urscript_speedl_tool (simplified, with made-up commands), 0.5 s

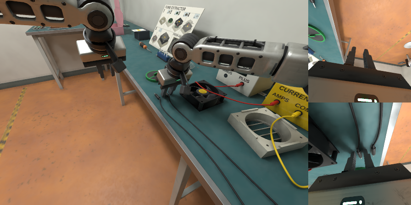R 51 303 435, -16 93 34, -90 0 -44, 24. L -155 198 400, -21 87 45, -91 0 -42, 24. Base. Head 6 39. Camera 318, 0 63 78, 100 0 0

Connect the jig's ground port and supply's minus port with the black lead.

right: speedl(in_tool([-0.004, 0.000, -0.011, 0.00, 0.00, 0.00]), a=5)
right: rq_move(255)
left: speedl(in_tool([0.002, -0.008, 0.001, 0.00, 0.00, 0.00]), a=5)
left: rq_move(200)
set_base([0.000, 0.000, 0.000])
set_head([0.00, 0.00])
